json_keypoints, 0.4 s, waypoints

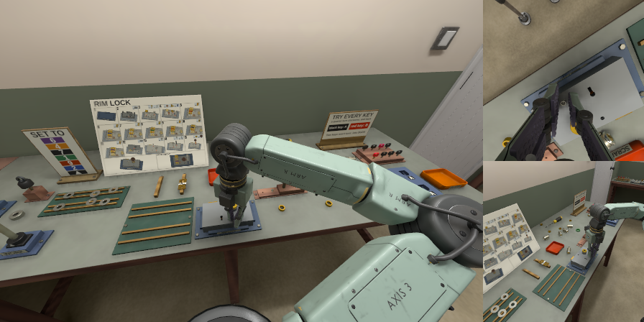R 537 -43 55, 0 0 -100, 54 84 0, 14. Base. Camera 241 -14 489, 78 -13 -61, -16 -99 0
{"arm": {"points": [536.3, -43.0, 175.0, 527.7, -56.9, 55.0, 545.8, -28.7, 55.1]}, "base": [0.0, 0.0, 0.000]}

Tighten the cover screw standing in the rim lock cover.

{"arm": {"points": [536.4, -50.5, 175.2, 543.3, -65.5, 55.2, 529.9, -34.7, 55.3]}, "base": [0.0, -0.1, 0.000]}
